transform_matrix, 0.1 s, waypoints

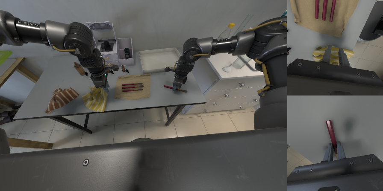R 502 -257 14, 1 0 -100, 92 -39 1, 13. L 477 180 98, 1 1 -100, -100 -1 -1, 24. Base. Head -5 58. Camera 119 -6 558, 53 -5 -85, -9 -100 0
right matrix: 0.389 0.921 0.006 0.502 0.921 -0.389 0.001 -0.257 0.003 0.005 -1.000 0.014; gripper: 0.013
left matrix: 0.008 -1.000 0.006 0.477 -1.000 -0.008 0.005 0.180 -0.005 -0.006 -1.000 0.098; gripper: 0.024
base: 0.000 0.000 0.000
head: -0.089 1.011

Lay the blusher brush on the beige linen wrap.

right matrix: 0.377 0.926 0.005 0.502 0.926 -0.377 -0.001 -0.257 0.001 0.005 -1.000 0.024; gripper: 0.007
left matrix: 0.021 -1.000 0.004 0.478 -1.000 -0.021 0.000 0.180 0.000 -0.004 -1.000 0.097
base: 0.000 0.000 0.001
head: -0.103 1.005
